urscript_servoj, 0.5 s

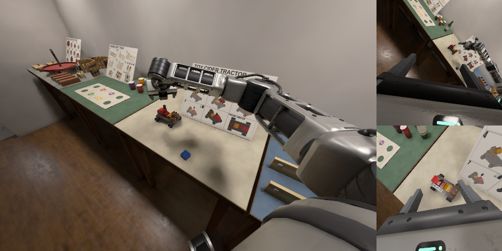R joints 81 29 -75 83 -138 81 66, 644 -168 180, 66 -16 -74, -23 -97 0, 88. L joints -15 65 71 113 -65 90 7, 333 411 372, 71 -55 -44, -39 -83 40, 110. Torso joints 332. Base. Head -26 40. Camera 116 -38 455, 68 -34 -65, -44 -90 0
servoj([1.4175, 0.5048, -1.3145, 1.4485, -2.4027, 1.4143, 1.1477]) # right
rq_move(52) # right
servoj([-0.2552, 1.1417, 1.2383, 1.9653, -1.1297, 1.5680, 0.1258]) # left
rq_move(0) # left
set_torso([0.332])
set_base([0.000, 0.000, 0.0000])
set_head([-0.4586, 0.7061])

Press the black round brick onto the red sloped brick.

servoj([1.4197, 0.5104, -1.3120, 1.4709, -2.3984, 1.4324, 1.1565]) # right
servoj([-0.2553, 1.1423, 1.2386, 1.9653, -1.1297, 1.5680, 0.1268]) # left
set_base([0.000, 0.000, 0.0003])
set_head([-0.4571, 0.7059])
